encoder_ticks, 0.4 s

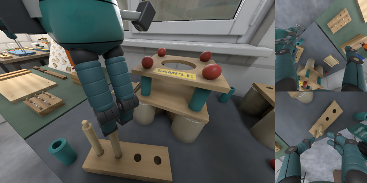R joints 96 26 -73 114 88 -90 -111, 300 51 200, 0 0 -100, -78 -63 0, 31, tips 0 -25 145, 12 23 146, -12 24 147. L joints 110 88 -94 109 -72 83 61, 429 332 294, 0 0 -100, 94 34 0, 126, tips 0 75 146, 12 -74 147, -12 -74 147. Torso joints 474. Base. Head 0 34. Camera 196 0 304, 82 0 -57, 0 -100 0
3141,2341,1212,3344,3044,1024,782,31,0,-25,145,12,23,146,-12,24,147,3303,3050,973,3284,1225,2988,2738,126,0,75,146,12,-74,147,-12,-74,147,474,0,0,2048,2050,2440

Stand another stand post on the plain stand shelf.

3129,2336,1199,3339,3026,1033,777,32,0,-25,145,12,24,146,-12,24,147,3303,3049,973,3284,1225,2988,2738,126,0,75,146,12,-74,147,-12,-74,147,474,0,0,2048,2049,2440
